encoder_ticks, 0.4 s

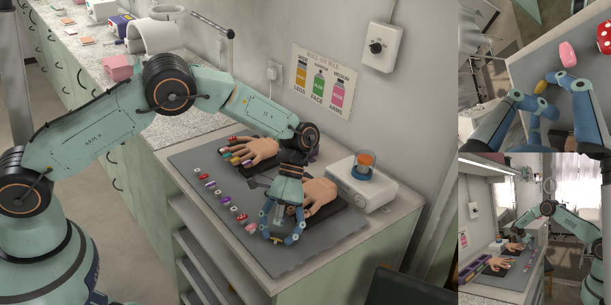R joints -4 46 72 -31 80 -40, 512 -92 913, -33 -52 -79, 44 65 -62, 43, tips 0 28 102, 26 15 147, -26 15 146. Torso joints 255. Base. Camera 287 -707 1619, 15 80 -58, 98 -18 -1
2008,2566,2867,1697,2959,1592,43,0,28,102,26,15,147,-26,15,146,255,0,0,2048

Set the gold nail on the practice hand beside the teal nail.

2008,2567,2868,1696,2958,1593,39,0,28,102,23,14,148,-23,13,147,255,0,0,2048
